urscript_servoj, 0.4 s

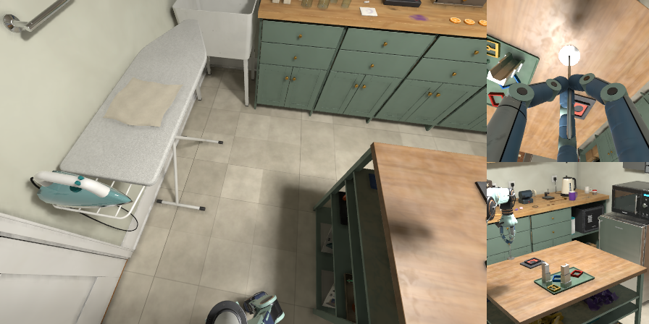R joints -10 43 52 -1 81 -42, 629 113 266, 0 0 -100, 61 79 0, 1, tips 0 -7 146, 9 4 147, -8 4 147. Torso joints 318. Base. Head 65 60. Camera -4 270 693, 21 45 -87, 91 -42 0
servoj([-0.1805, 0.7492, 0.9021, -0.0142, 1.4168, -0.7266])
rq_move(253)
set_thumb([0.000, -0.007, 0.146])
set_index([0.009, 0.004, 0.147])
set_middle([-0.008, 0.004, 0.147])
set_torso([0.318])
set_base([0.000, 0.000, 0.0000])
set_head([1.1352, 1.0484])

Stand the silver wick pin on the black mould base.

servoj([-0.1813, 0.7554, 0.8922, -0.0152, 1.4217, -0.7257])
rq_move(255)
set_index([0.006, 0.004, 0.145])
set_middle([-0.005, 0.003, 0.145])
set_base([0.025, 0.063, -0.1048])
set_head([1.1332, 1.0475])
